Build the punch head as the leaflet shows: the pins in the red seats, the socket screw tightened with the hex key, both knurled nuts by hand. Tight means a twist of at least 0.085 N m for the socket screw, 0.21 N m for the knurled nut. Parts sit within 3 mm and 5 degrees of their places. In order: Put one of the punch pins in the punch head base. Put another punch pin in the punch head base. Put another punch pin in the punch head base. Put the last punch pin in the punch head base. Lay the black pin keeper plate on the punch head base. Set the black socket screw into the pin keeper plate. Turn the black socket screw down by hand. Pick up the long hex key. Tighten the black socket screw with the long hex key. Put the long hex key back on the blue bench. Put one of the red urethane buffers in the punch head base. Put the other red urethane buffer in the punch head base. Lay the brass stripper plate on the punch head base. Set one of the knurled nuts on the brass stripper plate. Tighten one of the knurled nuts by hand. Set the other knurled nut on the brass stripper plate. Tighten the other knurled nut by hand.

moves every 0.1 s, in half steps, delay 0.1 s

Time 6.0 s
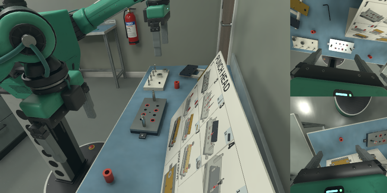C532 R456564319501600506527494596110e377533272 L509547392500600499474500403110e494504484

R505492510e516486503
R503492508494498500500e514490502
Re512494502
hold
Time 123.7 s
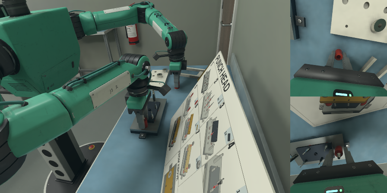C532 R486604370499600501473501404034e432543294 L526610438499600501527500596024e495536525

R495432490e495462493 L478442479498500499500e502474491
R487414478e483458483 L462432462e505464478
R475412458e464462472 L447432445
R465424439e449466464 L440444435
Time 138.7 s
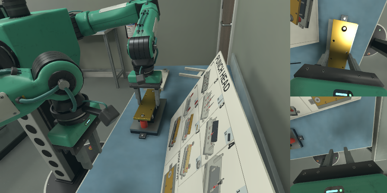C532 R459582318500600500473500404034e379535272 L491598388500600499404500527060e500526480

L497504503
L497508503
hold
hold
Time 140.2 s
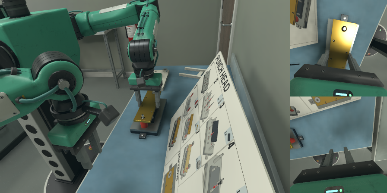C532 R459582318500600500473500404034e379535272 L491600388500600499404500527060e500528480

hold
hold
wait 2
L500486503
L501472508500498500500
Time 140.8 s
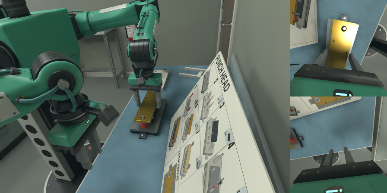C532 R459582318500600500473500404034e379535272 L491600388499600499404500527070e500528480

L505464534498488499500
L509464563500474500472
L514468588500456500500e498474582
L516476601500442500500
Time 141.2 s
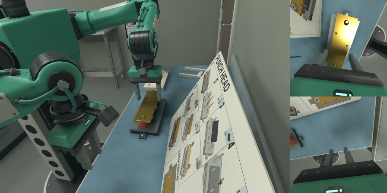C532 R459583317500600500473500404034e379535272 L493594394500600499402500518066e500524487

L518482605501436498500
L518488605503434500500
L518492605502434501500
L518496608500436500500e474494601
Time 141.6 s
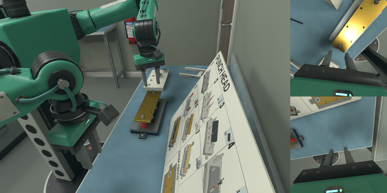C532 R459582318500600500473500404034e379535272 L496591412501600499402501480042e498521508

L518500608500436500500e469494595
L517502606502436501500
L518506605502436501500
L518512605503436500500
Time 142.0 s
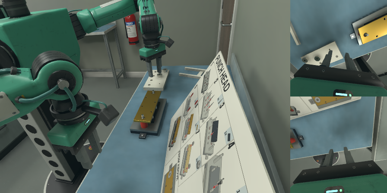C532 R459582318500600500473500404034e379535272 L502590437500600499426500433042e492520529

L516520601503438500500
L514526594500442500500e456516573
L513532571500458500500e467512551
L508532546500478500500e481514528
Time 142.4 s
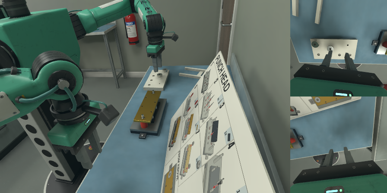C532 R459582318500600500473500404034e379535272 L506595458500600500463500407042e483523547

L502526523500492500500
L499518510
L497508503
L499504502
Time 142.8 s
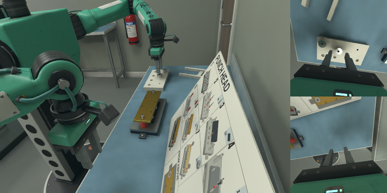C532 R459582318500600500473500404034e379535272 L507600465500600500473500404042e480526552

hold
hold
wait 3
L498498499
hold
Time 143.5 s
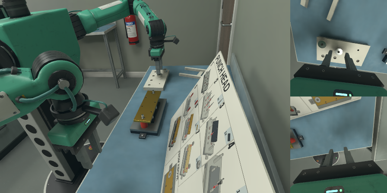C532 R459582318500600500473500404034e379535272 L507601465500600500473500404042e480526552

hold
hold
L496510502500498500500
L495522503
L496528502
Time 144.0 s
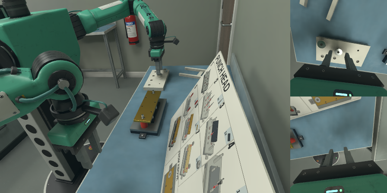C532 R459582318500600500473500404034e379535272 L507602464500600500473500404042e480527552

L499528502
L499520502
L499512502
L499504502500500500500
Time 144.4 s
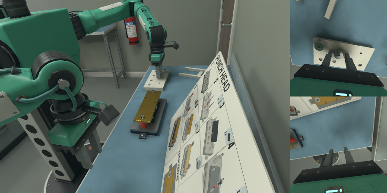C532 R459582318500600500473500404034e379535272 L507608465500600500474500404042e481529551

hold
hold
L497498500500500500475
hold
hold
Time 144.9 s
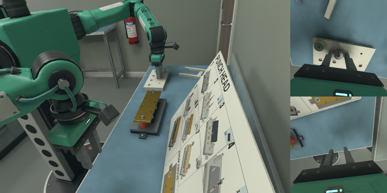C532 R459582318500600500473500404034e379535272 L507608465500600500474500404036e481529551

hold
hold
hold
L498480499
L496462489500498500500
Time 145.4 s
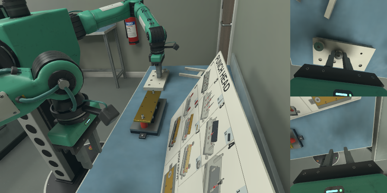C532 R459582318500600500473500404034e379535272 L507608465500600500474500404026e481529551

R497498500 L491450458500488500500
L483450428500478500500e537470442
L480454407501472498500e546466421
L479462398500466500500e547474411
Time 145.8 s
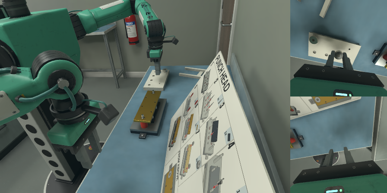C532 R459582318500600500472500404034e379535272 L505599456500600500481500402026e484525545

L477470394500464500500e545480404
L477474394500464500500e540482400
L475478394498464499500e535484398
L475480394498464499500e529486398
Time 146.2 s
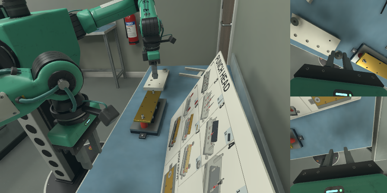C532 R459582318500600500473500404034e379535272 L500593434500600501507501400026e493520525

L476482393498464499500e523486396
L479486392498462499500e517488391
L477488394498462499500
L477490394498464499500
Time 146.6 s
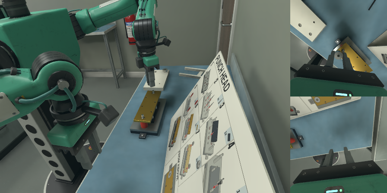C532 R459583318500600500473500404034e379535272 L495589408500600500537500407026e498517503

L476492393498464499500
L476496393498464499500e494502393
L477500394498466499500e487500395
L479504401498470499500e484506399
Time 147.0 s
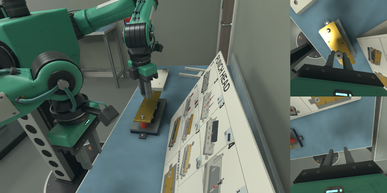C532 R459582318500600500473500404034e379535272 L489588385500600500560500420026e498516480

L482508419498478499500e484510418
L486512443498488499500
L493512471
L498510490
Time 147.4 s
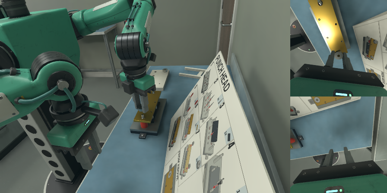C532 R459582317500600500473500404034e379535272 L486590370500600500570500429026e494517462

L498506499
L499504502
hold
hold
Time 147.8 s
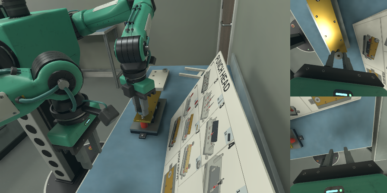C532 R459582318500600500473500404034e379535272 L486592368500600500570500429026e494519460

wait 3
L499496504
hold
L499498504
hold
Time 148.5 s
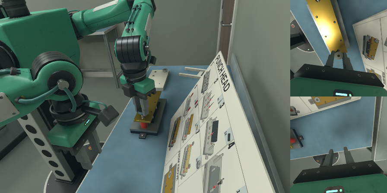C532 R459582318500600500473500404034e379535272 L486592369500600500570500429026e494519460

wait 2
L497498503497498500500
L496500502
L497504500
L497508500
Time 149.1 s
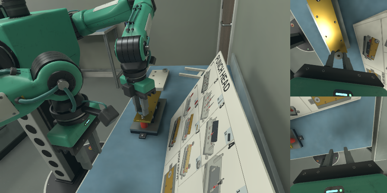C532 R459582318500600500473500404034e379535272 L486592369500600499571499429026e494519461

L499508502
L499508502
L499508502
L499508502
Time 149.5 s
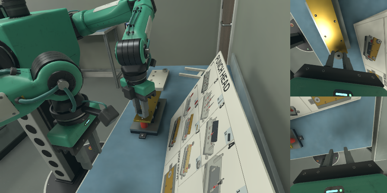C532 R459582318500600500473500404034e379535272 L486595368500600499571499429026e494520461

L499506502
hold
hold
L497498503500550500500e500504497
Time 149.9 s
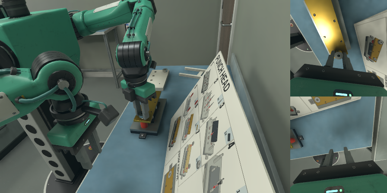C532 R459582318500600500473500404034e379535272 L486596368500600499571499429026e494521460

L497498503500600500500
L497500503500620500500
L497500503500620500500e503520500
L497500503500622500500
